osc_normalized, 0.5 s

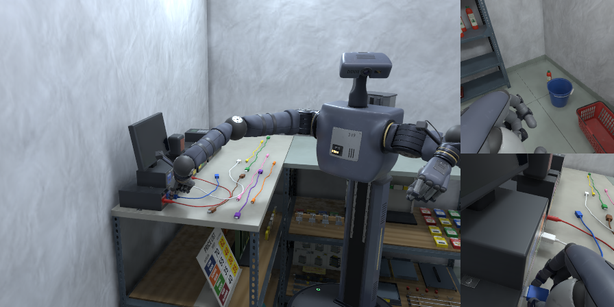R 628 -425 39, 19 -43 -88, -89 -46 4, 3, tips 11 35 123, 15 62 126, 7 45 62, -11 43 56, -22 42 51. L 398 361 193, 17 -48 -86, -94 -34 0, 15, tips 17 -26 106, 17 -68 108, 7 -44 74, -10 -40 66, -21 -39 60. Base. Camera 1485 764 636, -67 -68 -29, -71 70 0

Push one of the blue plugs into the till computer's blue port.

[0.043, -0.020, -0.007, 0.000, 0.000, 0.000, 1.00, 0.000, 0.000, 0.000, 0.000, 0.000, 0.000, 0.000, 0.000, 0.000, 0.000, 0.000, 0.000, 0.000, 0.000, 0.000, 0.000, 0.000, 0.000, 0.000, 0.000, 0.000, 0.68, 0.000, 0.000, 0.000, 0.000, 0.000, 0.000, 0.000, 0.000, 0.000, 0.000, 0.000, 0.000, 0.000, 0.000, 0.000, 0.000, 0.000, 0.000]
